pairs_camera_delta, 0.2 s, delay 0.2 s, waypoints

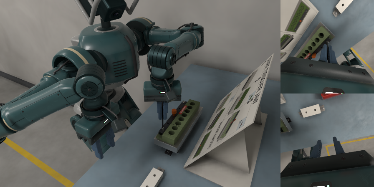R -95 147 564, 6 83 55, -54 49 -68, 38. L 74 71 690, 7 82 56, -100 3 8, 5. Base. Camera 586, -6 -83 -55

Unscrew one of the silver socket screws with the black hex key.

R: position x=+0 y=+0 z=+0 rotation rx=+0.3 ry=+0.0 rz=-0.3 | L: position x=+0 y=+1 z=+1 rotation rx=-3.1 ry=-36.7 rz=-25.2 grip=-5 | base forward=+0 left=+0 turn_left=+0.0
